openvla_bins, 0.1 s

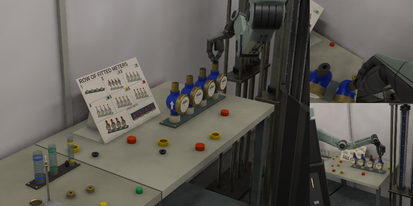R 310 -230 2544, -1 92 38, -70 -28 66, 0, tips 20 49 146, 30 65 149, 8 69 149, -13 49 73. Base. Camera 941, 0 -93 -37

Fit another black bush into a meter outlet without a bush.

128 130 129 128 128 128 0 128 128 128 128 128 128 128 128 128 128 129 127 128 128 128
